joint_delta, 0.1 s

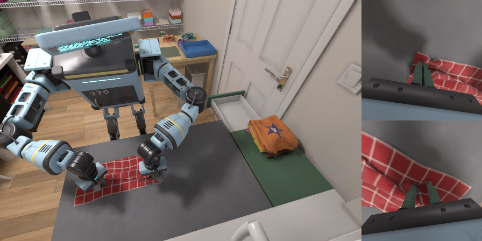R joints 102 22 -89 86 -105 83 22, 530 -80 774, 1 1 -100, 69 -72 0, 28. L joints 109 34 -95 89 82 -80 59, 548 177 797, -1 0 -100, 4 -100 0, 2. Torso joints 383. Base. Camera 917 217 1553, -67 15 -73, 22 98 0

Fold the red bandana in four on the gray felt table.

R499495499497502503502495 L500500500499500500500501 B500500500
